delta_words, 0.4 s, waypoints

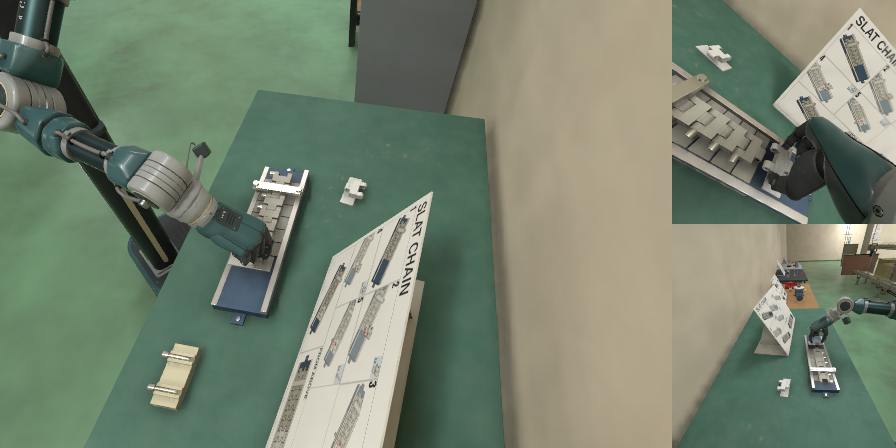R -149 649 402, 1 100 0, 98 -1 -18, 23, tips 16 20 124, 15 72 126, 6 45 63, -10 43 56, -22 42 51. Base. Camera 1611, 2 81 59, 100 -2 0

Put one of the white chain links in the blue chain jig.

R right 2 away 2 close 15t501512498i501488498m500500500r500500500l501499500 B500499500
